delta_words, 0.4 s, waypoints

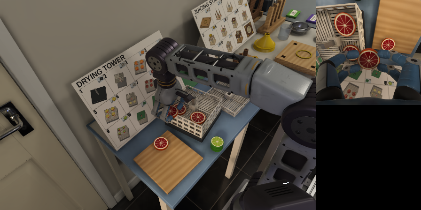R -11 614 533, 3 100 5, -61 6 -79, 38, tips 18 -26 131, 18 27 130, -18 28 131, -18 -27 130. Camera 1538, -7 73 68, 100 9 0

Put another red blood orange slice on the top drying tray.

R right 55 up 35 away 80 tipaway 4 cw 3 tipright 3 close 15t500504498i500494498m500493498r500504498
